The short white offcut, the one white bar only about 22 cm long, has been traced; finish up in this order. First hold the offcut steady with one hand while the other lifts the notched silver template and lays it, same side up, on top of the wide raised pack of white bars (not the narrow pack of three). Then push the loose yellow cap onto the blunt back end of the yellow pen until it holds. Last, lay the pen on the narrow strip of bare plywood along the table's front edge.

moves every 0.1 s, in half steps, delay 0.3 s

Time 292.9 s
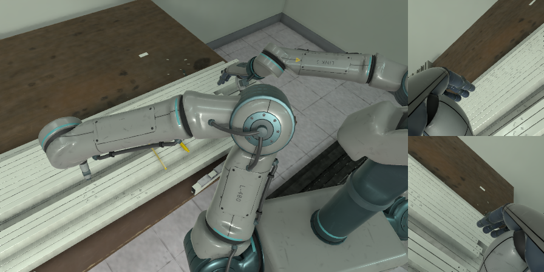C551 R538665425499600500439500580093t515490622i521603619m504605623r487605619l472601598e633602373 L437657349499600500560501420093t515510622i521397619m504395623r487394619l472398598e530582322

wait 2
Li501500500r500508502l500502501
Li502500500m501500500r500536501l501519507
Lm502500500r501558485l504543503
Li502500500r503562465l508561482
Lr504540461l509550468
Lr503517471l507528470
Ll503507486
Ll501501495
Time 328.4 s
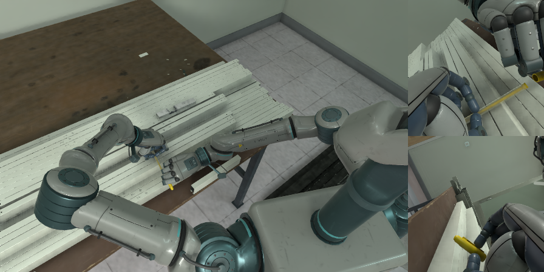C551 R488716370431572500447450432000t517532603i519555603m507533576r492530569l483531561e608656387 L477716393500600500418500443000t517461604i520447603m506467578r492470571l482469563e450626307

hold
Lt502487492i503511491m500500498r500500497l501500499
hold
Lt502486491i503512490m500501498r499500497l501500499
R499496502
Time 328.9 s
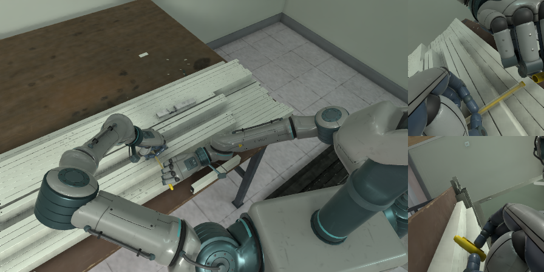C551 R488716370431572500447450432000t517532603i519555603m507533576r492530569l483531561e608656387 L477716392500600500418500443000t517461604i520447603m506467576r492470569l483469562e450626307

R496492507499504502500 Lt502485490i503513490m500501498r499500497l501500499
R494490508 Lt502484489i503513489
R496490507499504502500
R496490507499504502500 Lt503483488i504514488m500500498r500500497l501500499
hold
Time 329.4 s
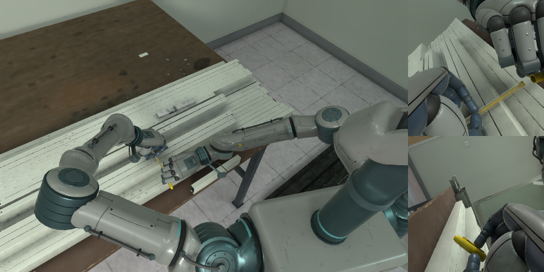C551 R487715370431572501447449433000t517532603i519555603m507533576r492530569l483531561e609656387 L477716392500600500418500443000t517461604i520448603m507467574r492471567l483470560e450626307

hold
R502504501e498496500
R505508503
R507510502
R507510502
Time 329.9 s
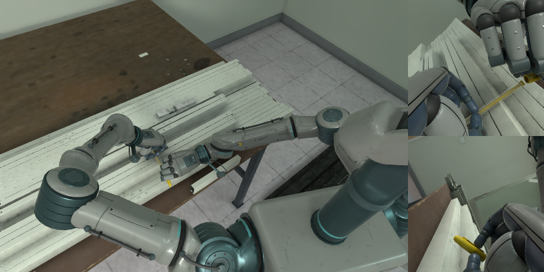C551 R486714372430571501446448434000t517532603i519555603m507533576r492530569l483531561e609656388 L477716392500600500418500443000t517461604i520448603m507468571r492471564l483470558e450626307

hold
hold
hold
R499506502502500500500t500503499i501496498m500500498r500500497l501500500
R499510504502498500500m500499497r500500496l501500498
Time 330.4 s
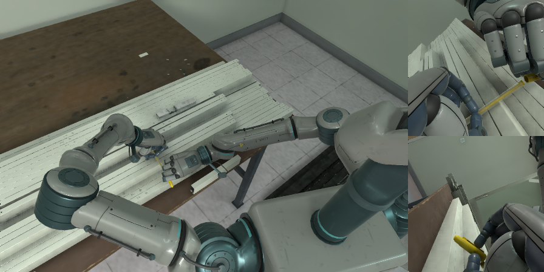C551 R488716372430571501446448434000t517532603i519555603m507533576r492530569l483531561e610657388 L477716392500600500418500443000t517461604i520448603m507467571r492471564l483470557e450626307

R499510504i501495497m500499496
R499506504m500499496r500500496l500500498
R499502502
R499500502
R499498502
Rt500503497i501496498m500500499r500500498l501500499
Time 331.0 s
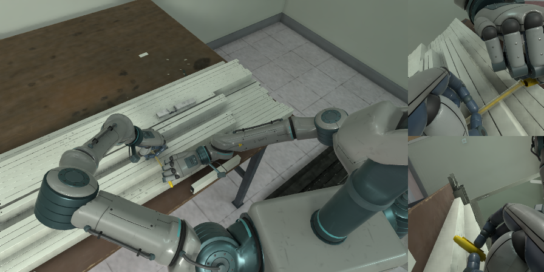C551 R488717373430571501446448433000t518533604i519555603m507532572r492529566l483531559e609657387 L477716392500600500418500443000t517461604i520448603m507467571r492471564l483470557e450626307

R500496500
R500496500500500498500
R500496502497500497500
R499498502493500496500
R499498502488500493500
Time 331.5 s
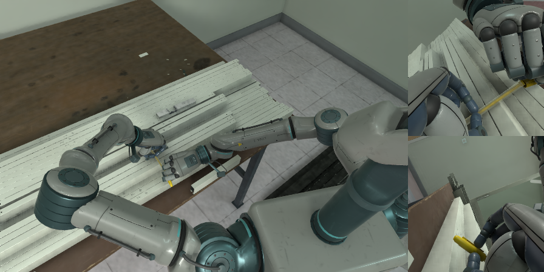C551 R487717373430571501446448433000t518533604i520555603m507532570r492529564l483530557e609657387 L477716392500600500418500443000t517461604i520448603m507467571r492471564l483470557e450626307

R499498502483498490500
R499498502478500485500
R499496502473500484500
R499496502473500484500
R499498502473500482500
